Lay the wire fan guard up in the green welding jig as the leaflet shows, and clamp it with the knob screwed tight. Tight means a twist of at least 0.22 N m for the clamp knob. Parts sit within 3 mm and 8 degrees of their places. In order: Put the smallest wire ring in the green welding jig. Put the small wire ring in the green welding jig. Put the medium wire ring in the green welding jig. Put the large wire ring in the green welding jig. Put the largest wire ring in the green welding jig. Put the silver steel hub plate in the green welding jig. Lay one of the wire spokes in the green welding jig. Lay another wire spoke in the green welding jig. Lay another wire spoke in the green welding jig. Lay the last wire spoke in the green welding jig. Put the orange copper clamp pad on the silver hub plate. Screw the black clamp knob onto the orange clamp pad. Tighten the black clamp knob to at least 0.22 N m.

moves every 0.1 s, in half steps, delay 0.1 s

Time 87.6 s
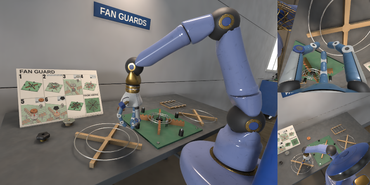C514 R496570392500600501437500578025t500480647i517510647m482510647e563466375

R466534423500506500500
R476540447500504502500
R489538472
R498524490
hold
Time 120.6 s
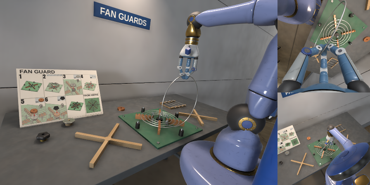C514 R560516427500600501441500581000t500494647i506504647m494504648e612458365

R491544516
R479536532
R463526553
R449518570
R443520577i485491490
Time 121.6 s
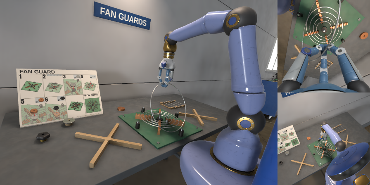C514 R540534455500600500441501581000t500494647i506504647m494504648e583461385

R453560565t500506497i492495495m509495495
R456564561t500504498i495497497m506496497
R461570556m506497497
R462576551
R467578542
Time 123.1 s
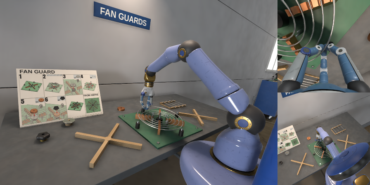C514 R521581482500600500441500581000t500494646i506503647m494503647e554487414

hold
Ri485491490m516490489
hold
Rm516490490
Rt500507496i490494494m510494493
R498500502t500497498i500500497m500500497
Rt500490500i507504500m492504499
Rt500490500i508505500m492505500
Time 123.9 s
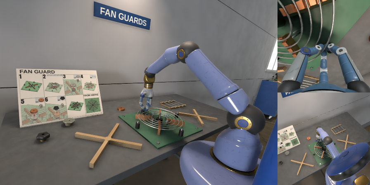C514 R520583482500600501441499581000t500493647i506504647m494504647e554488415

Rm493504501
Ri505503500
hold
Ri501501500
R500496500
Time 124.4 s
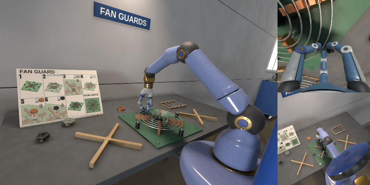C514 R520583482500600501441499581017t500484646i515509646m486508647e554488415

R500484500i499500500
R500468500
R502448500
R500436500
R500440500
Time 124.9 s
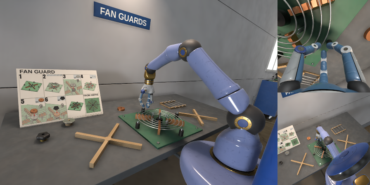C514 R520575482500600501441499581017t500483647i514509646m486508647e555486414

R500456500
R500476500
hold
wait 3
Rt500497501i503501502m497502501
Rt500481506i516509506m484509505
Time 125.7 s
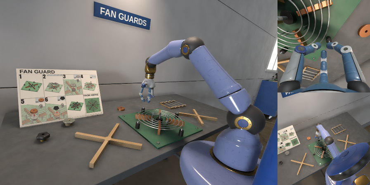C514 R520567482500600501441499581017t500483647i514509646m486508647e557483412

Rt500461506i536521506m464521505
Rt500447501i548528500m452528500
Rt500455495i542524495m458524495
Rt500471493
hold
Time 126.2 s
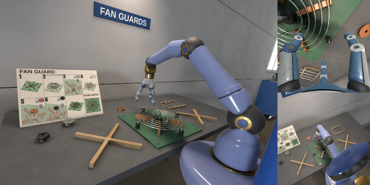C514 R520567482500600500441499581133t500425650i564537650m436537650e557484412

Ri504502498
hold
hold
Rt500501500 B500502500
B500508500
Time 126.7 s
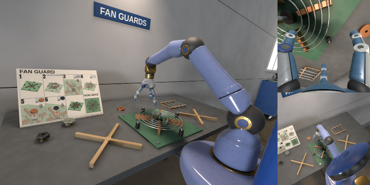C514 R520567482500600500441499581142t500417646i571541647m429541647e557484412

B501515500
B501523501
B501531501
B501538500
B501543500
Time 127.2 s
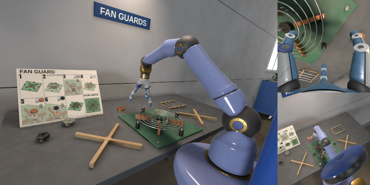C514 R511567475500600500441499581142t500418646i571541647m429541647e549484407

B501548500
B501552500
B502555500
B502556500
B501557500
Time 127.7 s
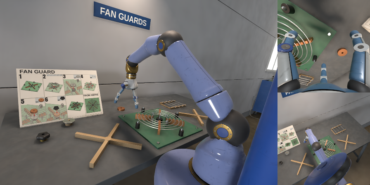C514 R489567461500600500441499581142t500418646i571541647m429541647e528484392

B501555501
R502498500 B501552501
B502548500
B501544500
B501538500
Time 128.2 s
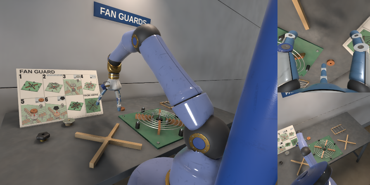C514 R466567445500600501441499581142t500418646i571541647m429541647e505483376

B501531500
B501523500
B500516500
B500508500
hold
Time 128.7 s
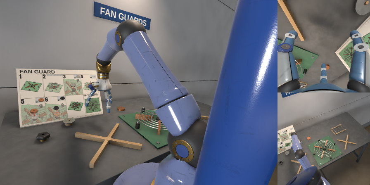C514 R456567437500600501441499581142t500418646i571541647m429541647e493483368

hold
hold
hold
hold
R485502495500496500500t500502500i499499500m501499500
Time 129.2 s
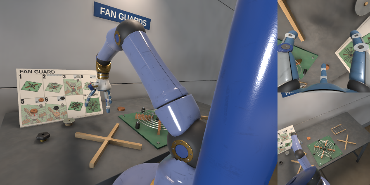C514 R456567437500600500441499581142t500418646i571541647m429541647e492483367

R468504489500494500500t500508500i494496500m506497500
R453504486500492500500t500512500i490494500m510495500
R445504485500490500500t500511500i491495499m509495499
R442506484500488500500t500508500i491495499m509495499
R442508482500488500500t500506500i491495500m509495500
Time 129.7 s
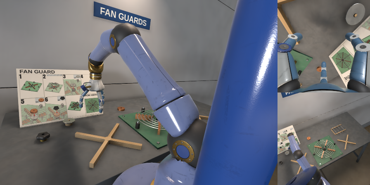C514 R445568434500600500435500576123t500431647i560535647m440535647e489486367

R442506482500488500500t500504500i489494500m510494500
R442506484500488500500t500505500i489494500m510494500
R442506484500490502500t500506500i490494500m510494500
R442506484500490502500t500508500i490494500m510494500
R442508484500486500500t500508500i490494498m510494499
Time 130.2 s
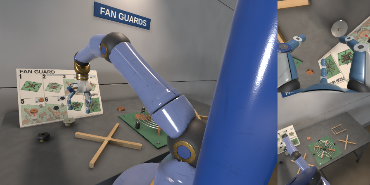C514 R430570430500600500428500569094t500440647i546526647m454527647e482493368

R444516483500484500500t500508500i496498500m504497500
R451526486t500509500i496498498m504497499
R457534487t500509500m503498498
R468538491t500504499i497498499m502499500
R479536494t500503499i494496498m506497498
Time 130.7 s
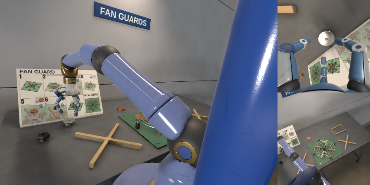C514 R417576426501600500423500563072t500453647i537521645m463521645e475504369

R491522497t500502500i499500500m501500499
Ri498499500m502499500
Rt500503498i502502500m498501500
Ri502501500
R500498500
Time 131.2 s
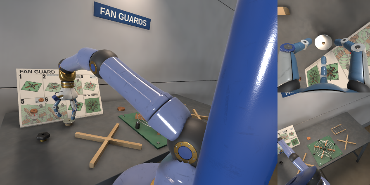C514 R415580425500600500423500563067t500457645i535520644m465520645e473507370

hold
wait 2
R500512500500498500500
R500524500
R502532500
R502534500
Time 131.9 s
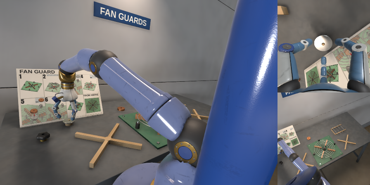C514 R415582425500600500422500563068t500458644i536521644m464521644e473507370

R502532500
R500526500
R500514500
hold
hold
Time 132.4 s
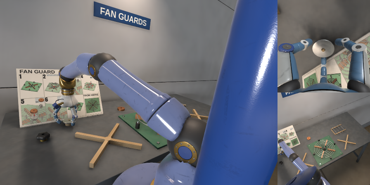C514 R415589425500600500422500563068t500458644i536521644m464521644e472509370

Rt500503497i498499497m502499497
R500500500t500505494i496497494m504498494
Rt500505494i496497494m504498494
Rt500504499i496498499m504498499
Rt500509498i489494497m511494497
Rt500514496i483490494m517490494
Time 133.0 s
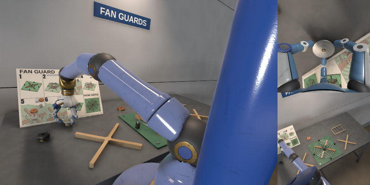C514 R415590425500600500422500563057t500463639i532518639m468518639e472509370

Rt500514494i483490492m517490492
Rt500513495i484491493m516491493
Rt500511496i486492494m514492494
Rt500509497i488493495m512493495
Rt500508497i489494496m510494496
Rt500510496i488493495m512493495
R500490500t500519492i477487489m523487489
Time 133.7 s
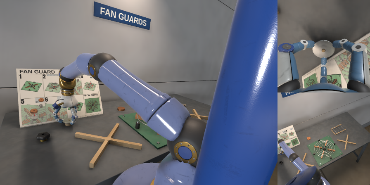C514 R415590425500600500422500563053t500465639i530517639m471517639e472509370

R500480500t500525487i470483481m530483481
R500470500t500525487
R502460502m530482481
R504440501
R515424503i470482482
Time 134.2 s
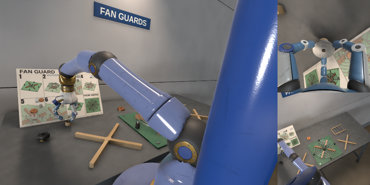C514 R415585425500600500422500563051t500466638i529517638m471517639e473507370

R546436510
R582462518498500500500
R603482520
R607492522e547440490
R605498522
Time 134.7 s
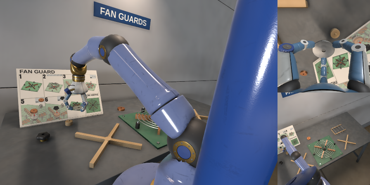C514 R430571429499600500422499563051t500466638i529517638m471517639e482493368

R603498522
R606498524
R603500522
R605500522
R607498522
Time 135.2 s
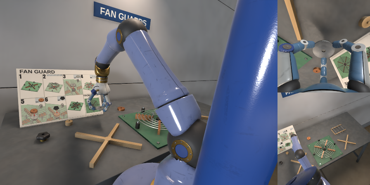C514 R457572435499600500422499563051t500466638i529517638m471517639e494482367

R605498522
R603498522
R604500524
R605500522
R607500522
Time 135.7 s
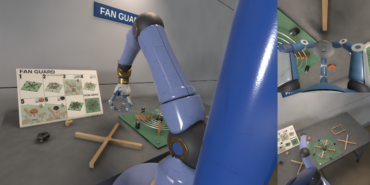C514 R485572441499600500422500563051t500466638i529517638m471517639e506477369

R606498524
R603498522
R603500522
R603500522500500500500e532504519
R606500524e530508521
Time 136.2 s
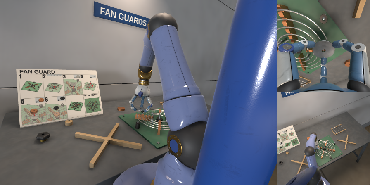C514 R513572447500600500422500563051t500466638i529517638m471517639e517475373

R600500523
R593502520
R572508516
R546514510
R523510504
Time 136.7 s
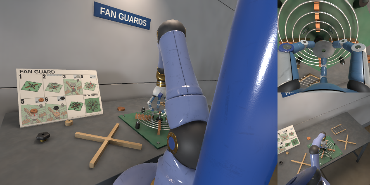C514 R538573452500600500422500563051t500466638i529517638m471517639e525478379

hold
hold
hold
hold
R500502500
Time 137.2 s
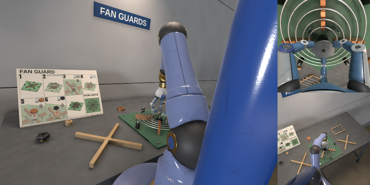C514 R541574453500600500422500563051t500466638i529517638m471517639e526479380

R500506502
R502508502
R502508502
R502510502
R500510502
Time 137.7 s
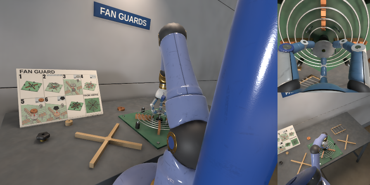C514 R541576453500600500422500563051t500466638i529517638m471517639e526479381

R500510500
R500510498
R500512500
R500498500t500523489i471481481m531483481
Rt500508495i488493487m510494489
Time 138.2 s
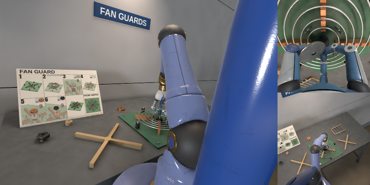C514 R541578454500600500422500563007t500485630i509504628m492504627e526481382

Rt500510490i489495488m508495491
Rt500515489i486494489m513493490
Rt500518490i483492488m516492489
Rt500517492i483492489
R500496498i483492487
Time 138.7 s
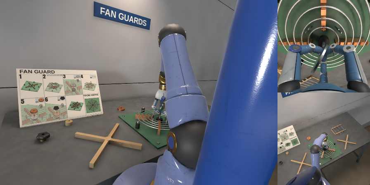C514 R541577454500600500422500563001t500489629i507502627m494503626e527480381

R498490500t500516488i482491483m517490484
R500484500t500518487i480489481m518489484
R500484500
R500484500
R500482500
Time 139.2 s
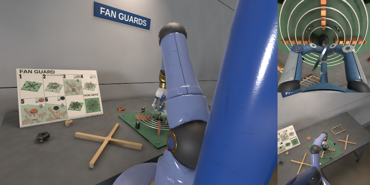C514 R541574454500600500422500563000t500490632i506503629m494504628e527479381

R500486500
R500492500i480489479m518489482
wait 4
Ri480488478
R498500498
R483500497
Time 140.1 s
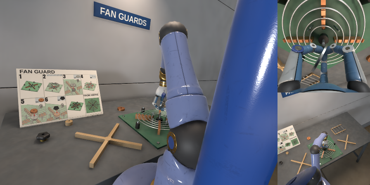C514 R541572454500600500422500563000t500490632i506503629m495504628e527479380

R464500494
R437500489
R416502484
R403502483i480488476m518489483
R401502481
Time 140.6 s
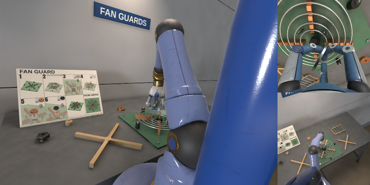C514 R529572452500600500422500563000t500490632i506503629m495504628e522477377

R399500481
R397500482m518490484
R402502483
R402502483
R400502483
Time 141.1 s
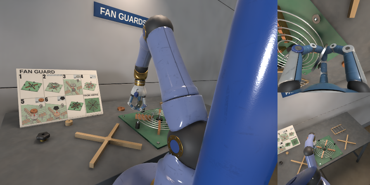C514 R503573447500600500422500563000t500490632i506503629m495504628e512477373

R399502481i479487475m518490485
R402502483500500500500
R401502481
R400502483t500518485i479487474m518491486e452520492
R400504483
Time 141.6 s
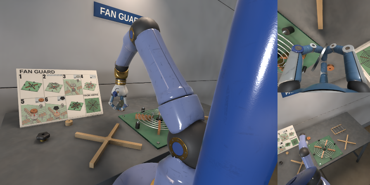C514 R476574442500600500422500563000t500490632i506503629m495504629e502480371

R403518483
R416536484
R439562490i479487473m517492487
R464580494
R483572497
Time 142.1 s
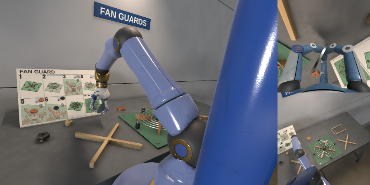C514 R453581438501600499422501563000t500490632i506503629m495504629e490489372

R491554497
R498528498i479487472m517492488
R500510500
hold
Rt500517486i479488474m518489482
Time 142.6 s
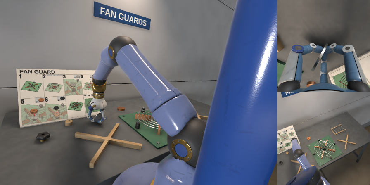C514 R451594438500600500422500563000t500490632i506503629m495504629e487494375

hold
Ri479487473m517490485
Ri479488474m518489482
R502500500i479488473m517490485
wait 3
R500500500
R500504500
R500506500i479487472m517490486
R500508500
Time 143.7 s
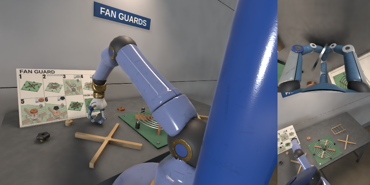C514 R451594438500600500422500563000t500490632i506503629m495504628e487494375

R500508500
R500508500i479487471m516491487
R500498500
R500498500
hold
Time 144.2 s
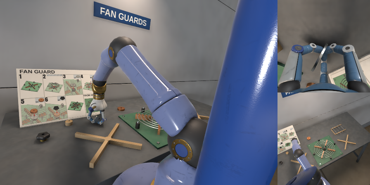C514 R451595437500600500422500563000t500490632i506503629m495504628e487495375

hold
Ri479487470m516492489
hold
Rt500511492i485491483m510495494
Rt500502499i497498498m502499499
Rt500499500i501500500m499500500
Rt500499500i501500500m499500500
Rt500498500i502500500m498500500
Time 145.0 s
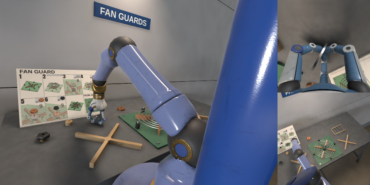C514 R451595438500600500422500563002t500488633i507504629m494505629e487495375

Rt500498499i502501499m498501500
Rt500498499m498501500
Rt500498499m498500500
Rt500496500i504502501m495502501
Rt500496500i506503503m494502502
